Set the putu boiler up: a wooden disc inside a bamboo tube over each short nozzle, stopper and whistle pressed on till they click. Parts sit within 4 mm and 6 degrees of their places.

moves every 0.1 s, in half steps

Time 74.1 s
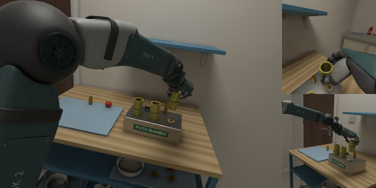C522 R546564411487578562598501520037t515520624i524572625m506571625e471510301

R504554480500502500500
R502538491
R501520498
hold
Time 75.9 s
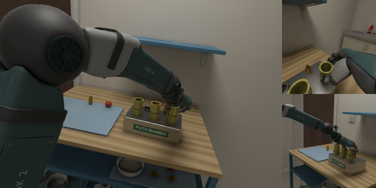C522 R547578407487580558598500521037t515520624i524572625m506571625e473511303

R500510500
hold
hold
Rt502519495i499491498m500491497
R500500500t501508499i499496500m500496499
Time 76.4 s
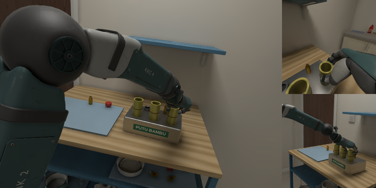C522 R547580407487580558598500521037t515520624i524572625m506571625e473511303

Rt500499500i500501500m500501500
Rt500497500i500503500m500503500
Rt500496500i500505500m500505500
Rt500494500i500507500m500508500
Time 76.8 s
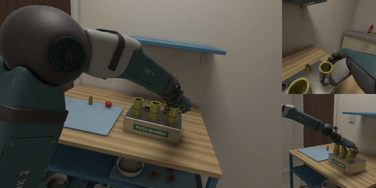C522 R547580407487580558598500521043t515517625i524575625m507574625e473511303

Rt500496500i500505500m500506500
Rt500498500m500503500
hold
R500492500t500501500
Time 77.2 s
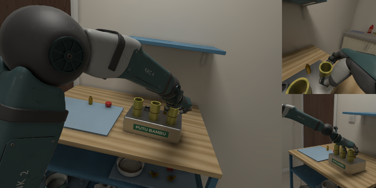C522 R547580407487580558598500521052t515513625i524580625m507580625e473511303

R500480500
R500468500
R500462500
R495464503500498500500
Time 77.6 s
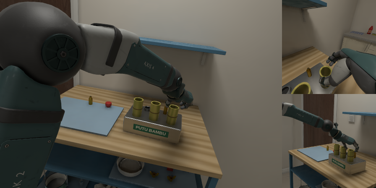C522 R547573407487580558598500521051t515514625i524580625m507580625e472510302

R489470507498496499500
R476474519498492499500
R460478530497490500500
R440482544496484499500
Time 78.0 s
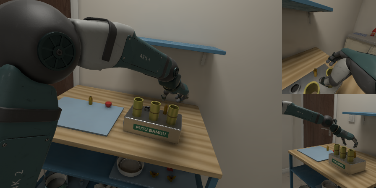C522 R542568411485581557597500526051t515514625i524580625m507580625e470510302

R423488556495478496500
R414494564494476498500
R410502569493474496500
R407508569493472496500
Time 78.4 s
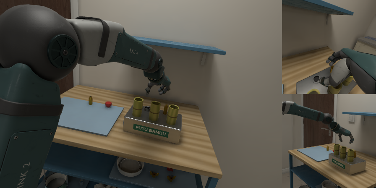C522 R524567423477584549591500542051t515514625i524580625m507580625e469511306

R406514570493472496500
R407518569494474495500
R409524567494474495500
R408530565494474495500
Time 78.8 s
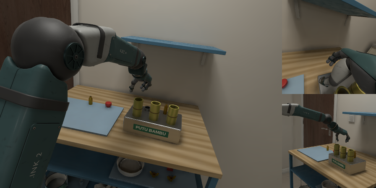C522 R505571437472587539580499559051t515514625i524580625m507580625e467514315

R410536563494474495500
R412542563494476495500
R415546562494478495500
R419554558495480496500
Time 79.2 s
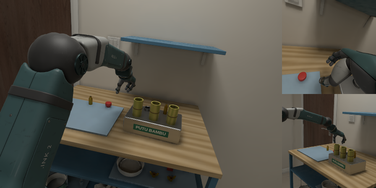C522 R485581451469591528567500574051t515514625i524580625m507580625e465520326

R423560553498482496500
R438560545498484496500
R455554533497488497500
R471542520498494499500
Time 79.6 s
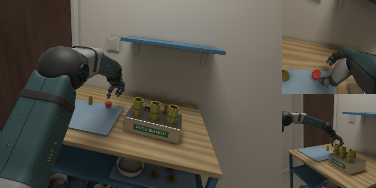C522 R474593459468592523559500581051t515514625i524580625m507580625e463527336

R484528510
R492514504
R497504500500500500500
hold
hold
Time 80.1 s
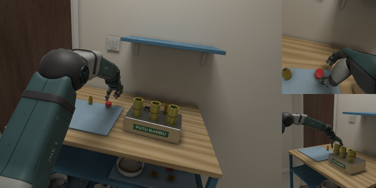C522 R471596460468592522558500582051t515514625i524580625m507580625e462529338

R497508503t500501500i500498500m500498500
R495516506500498500500t500506500i499497500m500497500
R491528508t500501500i500499500m500499500
R488534508
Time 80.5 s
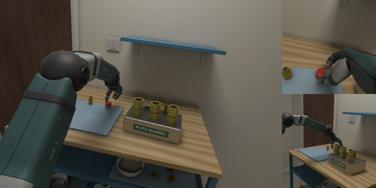C522 R470600462468592522557500582046t515517625i524578625m507578625e462530340

R488534508500498500500
R489530507
R493520505
R496512502
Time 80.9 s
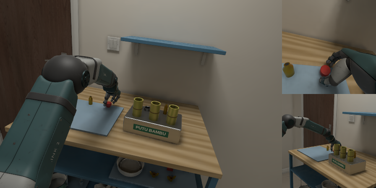C522 R468606463468592522556500583048t515515625i524579625m507579625e461533342

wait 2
R500500500
hold
Rt500505500i500495500m500495500
hold
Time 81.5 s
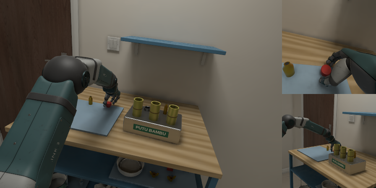C522 R468607463468592522556500583047t515516625i524578625m507578625e461533342

Ri500495500m500495500
Rt500504500i500495500m500495500
Rt500504500i500495500m500495500
Rt500504500i500495500m500495500
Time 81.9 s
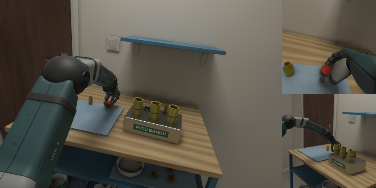C522 R468607463468592522556500583034t515522625i524571625m507571625e461533342

Rt500505500i500495500m500495500
Rt500502500i500495500m500495500
Rt500503499i499499499m500499499
Rt500509498i499497499m500497498
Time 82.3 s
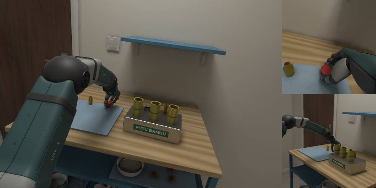C522 R468607463468592522556500583030t515522625i524568625m507568625e461533342

Rt501516496i499495498m499495497
Rt501517496i499493499m499493498
R500498500i499492498m500492498
R500490500
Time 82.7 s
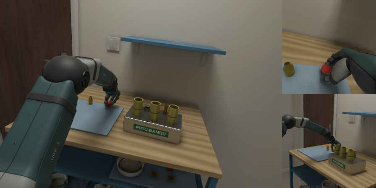C522 R468606463468592522556500583028t515525624i524568625m506567625e461533342

R500480500i499491498
R505472497i499492498
R515468491500502500500
R534464481500506500500
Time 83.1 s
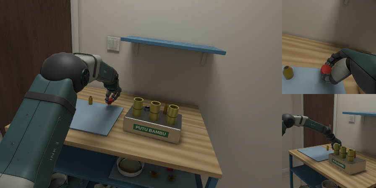C522 R470600462468592522557500582028t515525624i524568625m507567625e462531340

R554460472500508500500
R572458466500512500500
R582458463500514500500
R586456462500514500500
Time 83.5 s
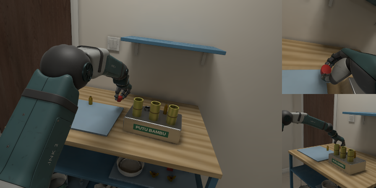C522 R485591455470592525565500576028t515525624i524568625m507567625e465526334

R587456463500514500500
R587460460500516500500
R588464456500516500500
R587472450500516500500
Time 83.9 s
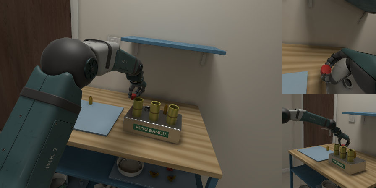C522 R501584448473592528572500569028t515525624i524568625m507567625e470522327

R584480445498516499500
R573492446498514499500
R559500453500512500500
R545508464500510500500
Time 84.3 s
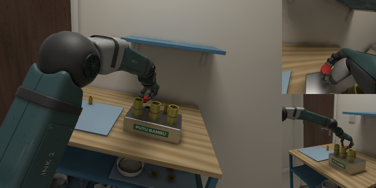C522 R517582437476592531579500561028t515525624i524568625m507567625e473518321

R532512474
R517514486498502499500
R508514494
R504510498
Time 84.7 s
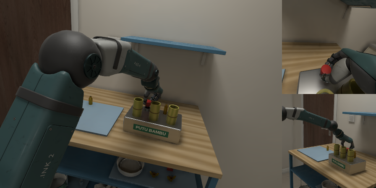C522 R521584433477592531580500559028t515525624i524568625m507567625e474518320

hold
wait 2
R500500500
R498502499498498499500
R498504499
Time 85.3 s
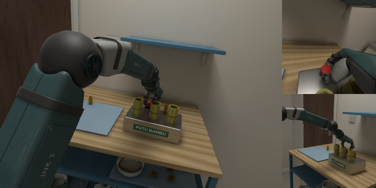C522 R521585433477592531580500559028t515525624i524568625m507567625e474518320

R500506500
R500508500
R500508500
R500508500
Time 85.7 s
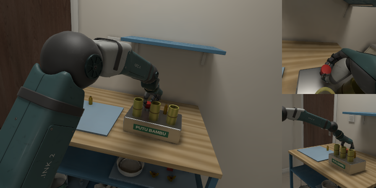C522 R521586433477593530580500560028t515525624i524568625m507567625e474518320

R500508500
R500508500
R500508500
R500506500
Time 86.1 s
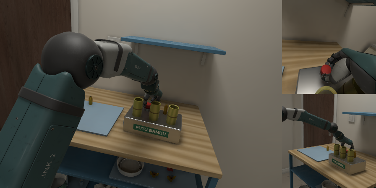C522 R521588433477593530580500560028t515525624i524568625m507567625e474519321

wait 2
R500500500
hold
R500502500t503523493i499488497m499489496
R500504500t503528490i498486495m499486494
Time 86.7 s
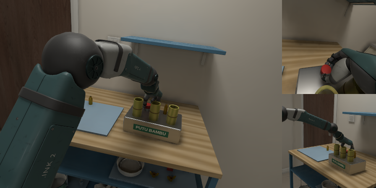C522 R521589433477593530580500560027t515525624i524567625m506567625e474519321

R500506500t503530490i498484496m499485494
R500508500
R501510498
R501514498
R500516500497500500500
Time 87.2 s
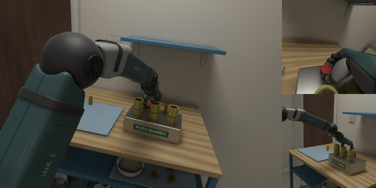C522 R521589433478592531580499560026t516525624i525567626m506566625e474519321

R500518500
R500522500
R500524500
R500526500
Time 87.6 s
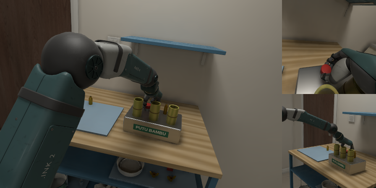C522 R521589433478592531580499560026t517525624i525567626m506566625e474519321

hold
hold
hold
R500514500
R500506500
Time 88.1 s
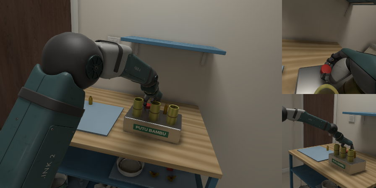C522 R521589433477593530580500560026t517525624i525567626m506566625e474519321

R500502500
R500498500
R500496500
R500498500500500500500
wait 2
Rt502523493i498489497m500489496
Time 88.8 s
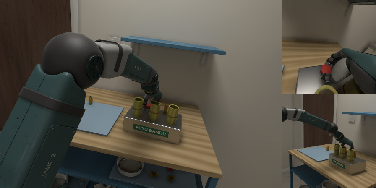C522 R521589433477593530580500560028t516524624i525568626m506567625e474519321

R500500500t500508498i499496499m500496499
R500502500t500499500i500501500m500501500
Rt500497500i500503500m500503500
Rt500496500i500505500m500505500
Rt499491500i500510500m500511500
Rt499493500i499508500m500509500
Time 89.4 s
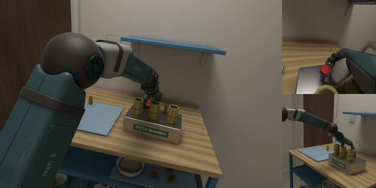C522 R521589433477593530580500560038t516520625i525573626m506572625e474519321

R500498500t499496500i499504500m500505500
Rt499500500
Rt500501500
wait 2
R499490502t500504499i500497499m500498499
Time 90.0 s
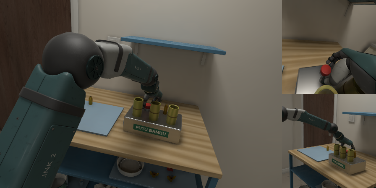C522 R521589433477593530580500560046t515516624i524577626m506577625e474519321

R499480502t501514498i500492499m500494499
R497474500t500506499i500496499m500497499
R496474502t500498500i500501500m500500501
R487478513500496500500t499493501
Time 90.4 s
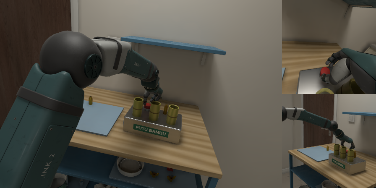C522 R521584433477593530580500560034t515524623i524572625m506574625e474518320

R475484524500494500500
R456492539502492501500
R437498549502488501500
R417506554502486501500
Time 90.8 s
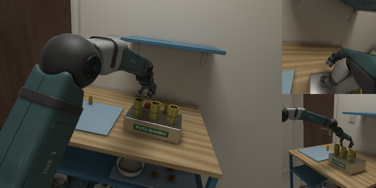C522 R514582439475592529577500564041t515519624i524575625m506575626e472520324

R404510551502484501500
R398514543503484503500
R393516536503486503500
R391516529503486503500
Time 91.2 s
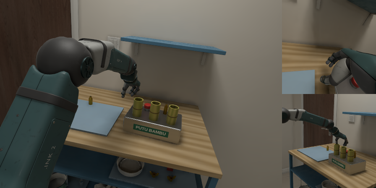C522 R491585450471592527568500573041t515519624i524575625m506575626e467522328

R390514527503484503500
R390512527503484503500
R389512528503484503500
R392512531502486504500
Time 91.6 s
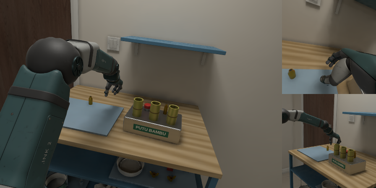C522 R467588456466591525559500581041t515519624i524575625m506575626e460523331

R398514533502486504500
R414518533502488501500
R432520527502490501500
R456520519502494501500
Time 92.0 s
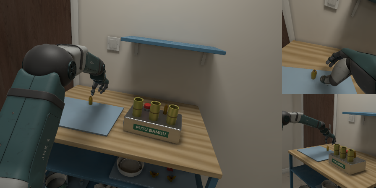C522 R449592462463590522551500586041t515519624i524575625m506575626e455527337

R477518509
R492510504
R497504500
hold
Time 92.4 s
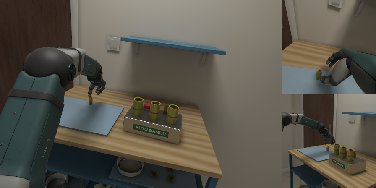C522 R446594463462590522550500586041t515519624i524575625m506575626e454529339

hold
R497508503t500501500m500499500
R493518505500498500500t501509499i500497500m500496499
R489530507t500503500m500497500
R485536509500498500500t501511498i500495499m500495498
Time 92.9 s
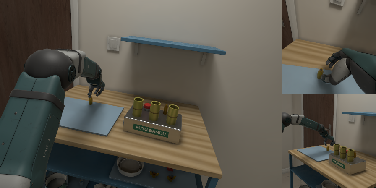C522 R445598464462590522550500587034t515524624i524573625m506572625e454530340

R482538509500498500500t500498500i500499500m500500501
R485532509500498500500m500501500
R491520505
R496512502t500497501
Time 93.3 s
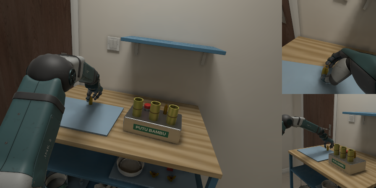C522 R442604466462590521548500588034t515523624i524572625m506572625e453533343

R497506500
hold
hold
hold
Rt500506500i500496500m500496500
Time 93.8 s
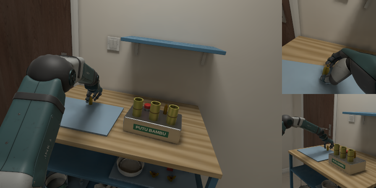C522 R441605466461590521548500588036t515521624i524572625m506573625e452534343

hold
Ri500496500m500496500
Rt500505500i500496500m500496500
Rt500504500i500496500m500496500
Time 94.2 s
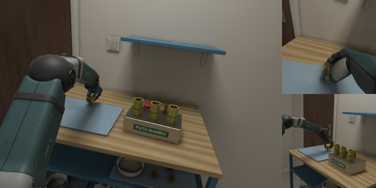C522 R441605466461590521548500588024t515528624i524566625m506567625e452534343

Rt500504500i500496500m500496500
Rt500504500i500496500m500496500
Rt500504500i500496500m500496500
Rt499500500i500501500m500495500
